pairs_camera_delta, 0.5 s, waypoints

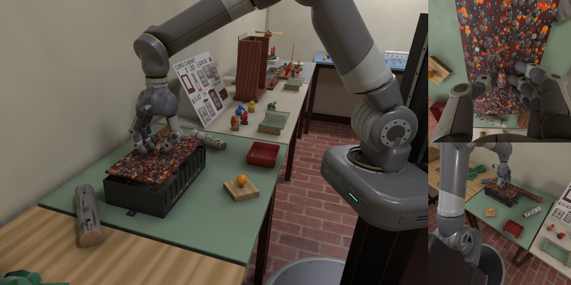R -157 9 904, -2 90 43, -94 -17 30, 21, tips 0 -17 176, 30 40 178, 0 27 177, -30 40 178. Base. Camera 528, 2 -90 -43

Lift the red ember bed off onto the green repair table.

position x=+93 y=+65 z=-153 grip=-15 thumb thumb_x=+0 thumb_y=+5 thumb_z=-2 index index_x=+0 index_y=+1 index_z=+0 middle middle_x=+0 middle_y=-8 middle_z=-2 ring ring_x=+0 ring_y=+1 ring_z=+0
